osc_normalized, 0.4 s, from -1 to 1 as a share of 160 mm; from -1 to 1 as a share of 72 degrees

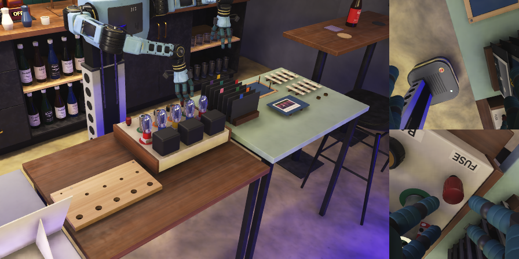R 465 83 129, 26 13 -96, -44 90 0, 29, tips 18 -23 131, 19 23 131, -19 23 131, -19 -23 131. L 372 400 305, 0 0 -100, 93 -37 0, 112, tips 19 66 131, 19 -66 131, -19 -66 131, -19 66 131. Base. Camera 1570 -1032 952, -57 62 -54, 70 71 7

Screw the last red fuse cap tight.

[-0.075, 0.039, -0.025, -0.021, 0.009, 0.672, 0.48, 0.000, 0.000, 0.000, 0.000, 0.000, 0.000, 0.000, 0.000, 0.000, 0.000, 0.000, 0.000, 0.000, 0.000, 0.000, 0.000, 0.000, 0.000, -1.00, 0.000, 0.000, 0.000, 0.000, 0.000, 0.000, 0.000, 0.000, 0.000, 0.000, 0.000, 0.000, 0.000, 0.000, 0.000]
